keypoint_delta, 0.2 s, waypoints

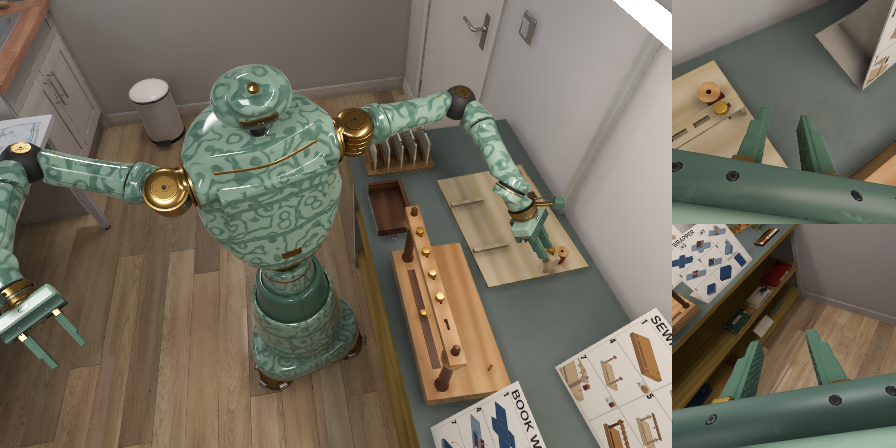R -539 780 328, 64 53 -56, -66 0 -75, 46. L 508 994 677, 52 77 -37, -56 -1 -83, 30. Base. Camera 1173, -3 79 62, 100 4 0

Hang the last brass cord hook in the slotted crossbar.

R500500500 L530522526512503513502502519 B500500500
